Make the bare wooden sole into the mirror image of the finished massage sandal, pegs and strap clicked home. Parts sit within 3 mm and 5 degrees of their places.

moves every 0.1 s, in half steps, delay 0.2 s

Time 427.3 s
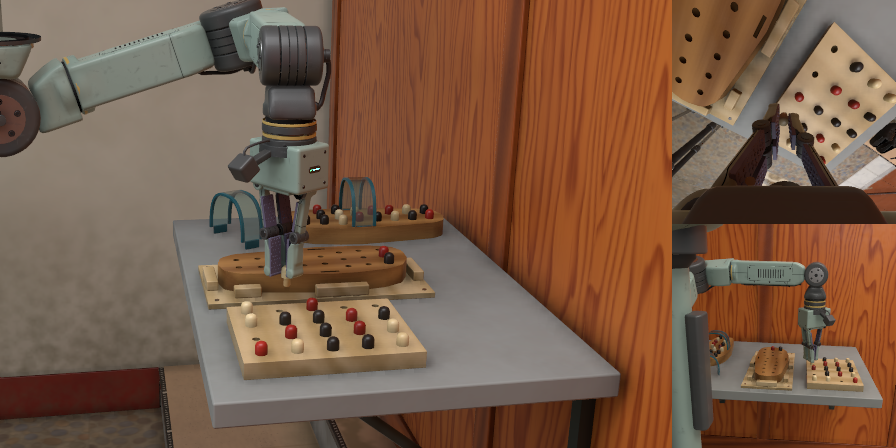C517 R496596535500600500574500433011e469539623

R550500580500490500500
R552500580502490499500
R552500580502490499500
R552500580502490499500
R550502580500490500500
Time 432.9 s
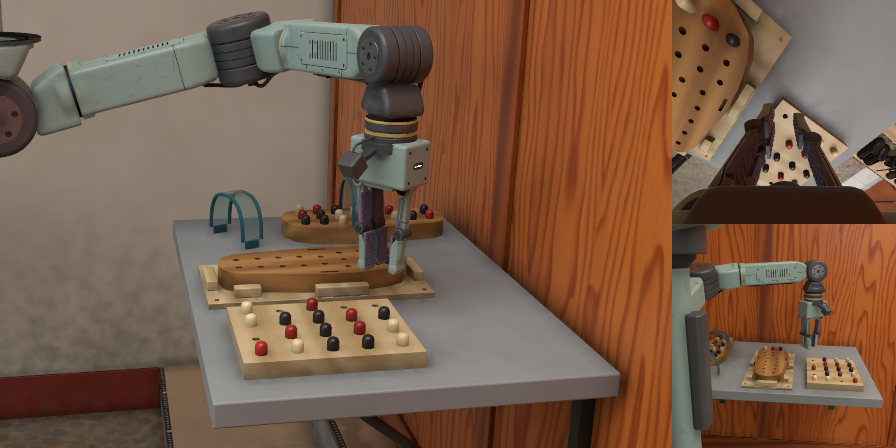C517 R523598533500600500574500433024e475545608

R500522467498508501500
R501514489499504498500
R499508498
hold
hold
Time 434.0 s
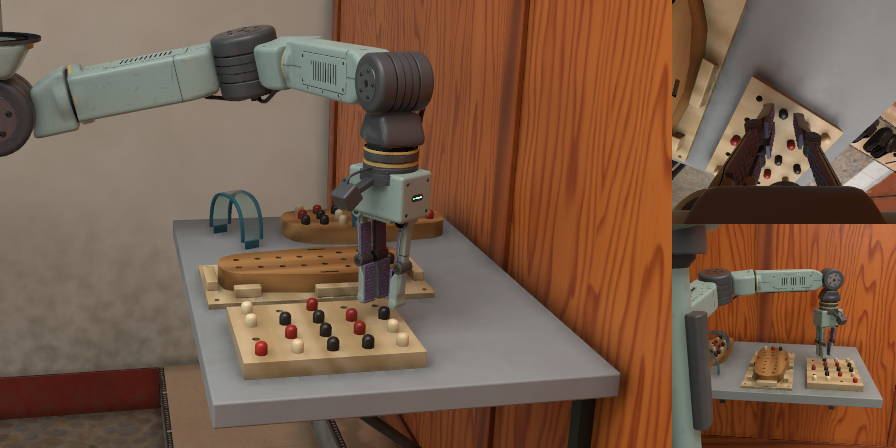C517 R523605525500600500570500428024e476549602

hold
R500504500
R500502500500500500476
hold
hold
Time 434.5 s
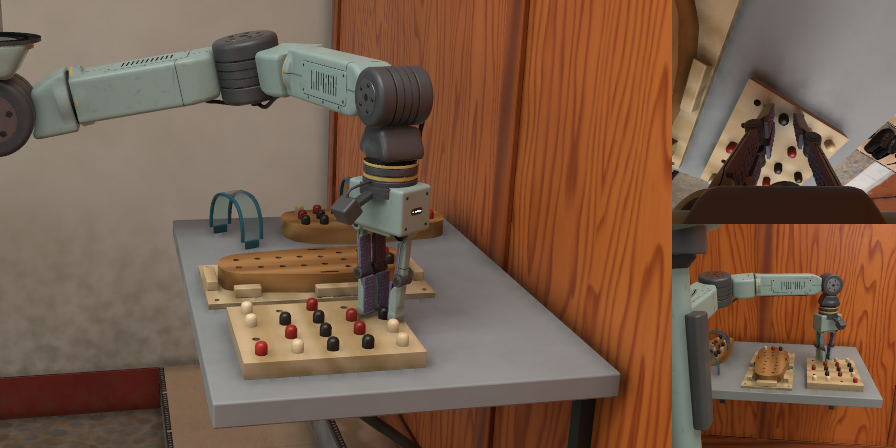C517 R523608525500600500570500428023e476550602

hold
hold
hold
hold
hold
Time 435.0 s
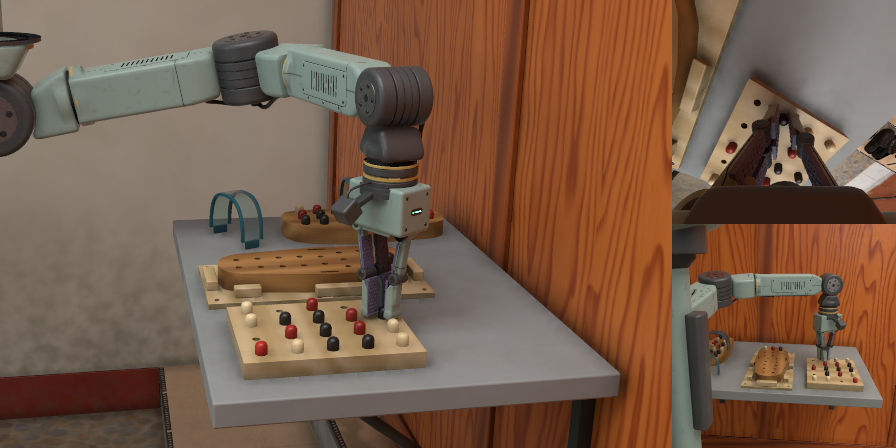C517 R523608525500600500570500428011e476550602

R500498500
R500488500
R501474502
R500456508500498500500
R499446521500494500500
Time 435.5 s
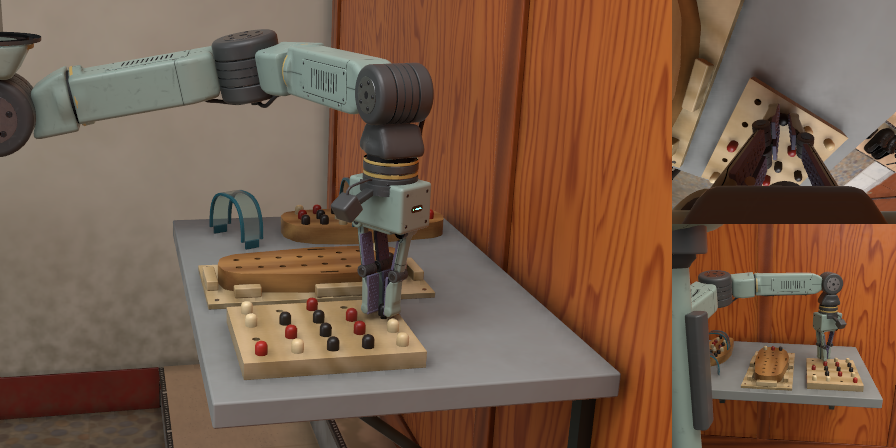C517 R523605525500600500570500428011e476549602

R496452549500492500500
R495466576501492502500
R492484589501494502500
R493494591501494502500
R491500593500492500500
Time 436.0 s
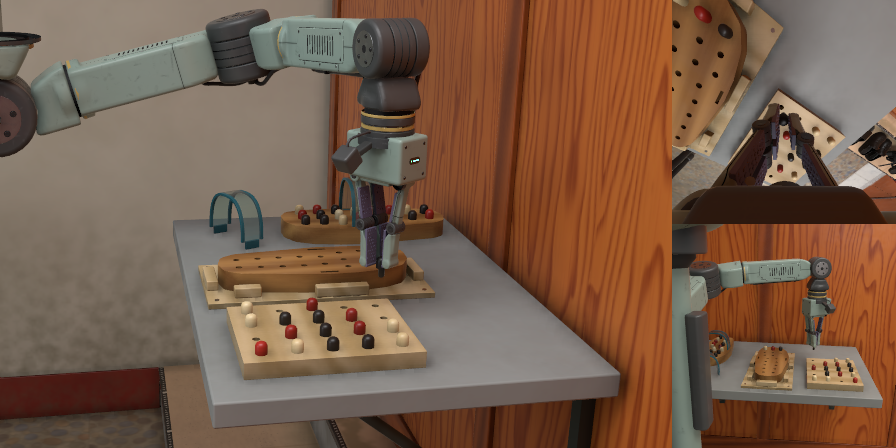C517 R522595540500600500574500433011e473543615

R493504591500492500500
R493512578501494502500
R496518563501494502500
R497518538
R498514515500496500500
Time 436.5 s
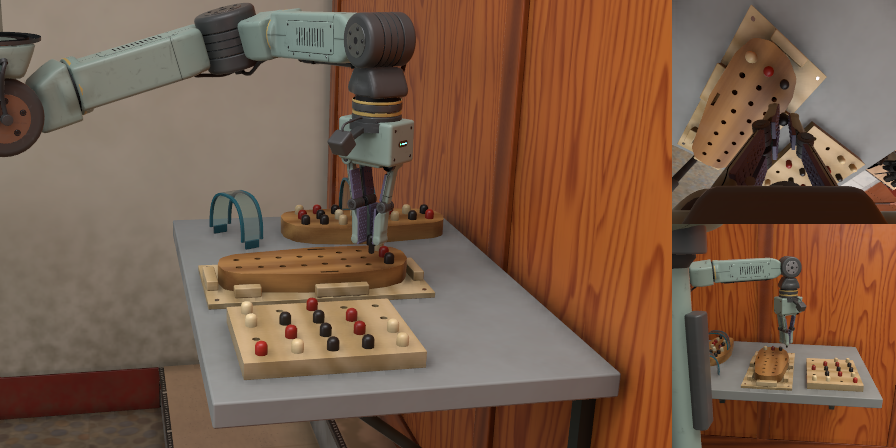C517 R520597561500600499578499437011e466544634

R499510502
hold
hold
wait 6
R502508499
R502514501
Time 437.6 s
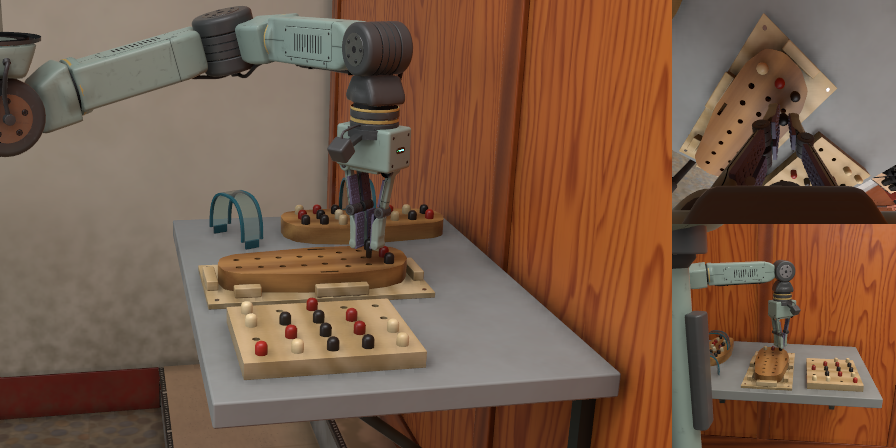C517 R520599563500600499579499439011e465544636

R501516502
R500514500
R500516500
R500522500
R500528500
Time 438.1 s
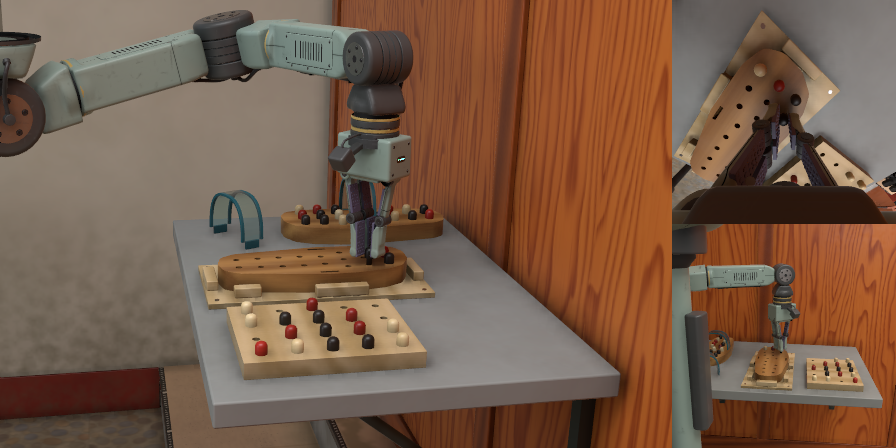C517 R520602563500600499579499439011e466546636

R500528500
R500526500
R500518500
R500510500
R500500500
